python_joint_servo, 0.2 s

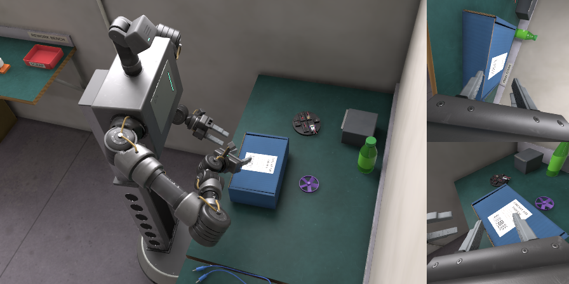R joints 75 32 -125 134 12 -46 -111, 389 -11 208, 39 73 -57, 88 -47 0, 60. L joints -25 13 -69 139 68 -23 -123, 289 93 169, 88 -17 -44, 44 -3 90, 60. Torso joints 915. Base. Camera 696 -1057 1664, -23 59 -78, 97 21 -13
right.servo_j([1.313, 0.563, -2.182, 2.332, 0.207, -0.803, -1.939])
right.gripper.move(0.060)
left.servo_j([-0.434, 0.235, -1.196, 2.430, 1.179, -0.394, -2.145])
left.gripper.move(0.060)
torso.move(0.915)
base.move(0.000, 0.000, 0.000)

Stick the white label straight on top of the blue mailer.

finish()
